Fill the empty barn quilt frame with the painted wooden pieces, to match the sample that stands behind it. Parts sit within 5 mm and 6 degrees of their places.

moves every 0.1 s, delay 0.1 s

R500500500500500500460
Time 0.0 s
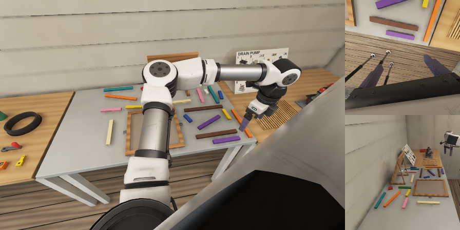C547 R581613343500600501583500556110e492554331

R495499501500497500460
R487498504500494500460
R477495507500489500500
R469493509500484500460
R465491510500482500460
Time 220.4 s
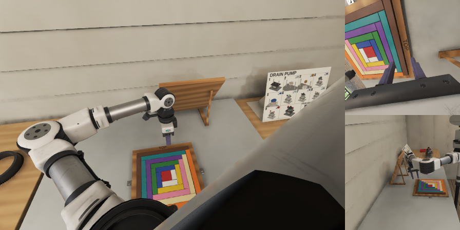C547 R493640342503599486483514598049e418579299

R501467489509500502540
R501475491506500501539
R500480497504500501500
R500489499502500500500
hold
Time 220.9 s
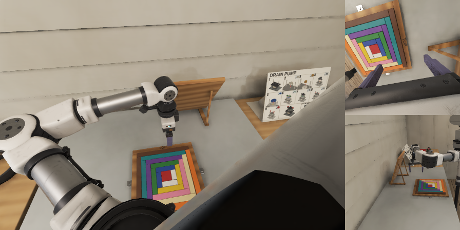C547 R494624339500600500483500599110e415568295

hold
hold
hold
hold
hold
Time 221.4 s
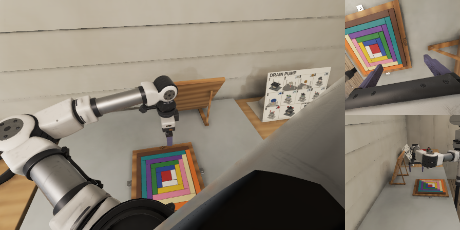C547 R494624339500600500483500599110e415567294

hold
hold
hold
hold
hold
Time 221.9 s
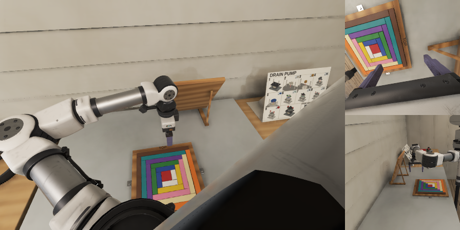C547 R494624339500600500483500599110e415567294

done
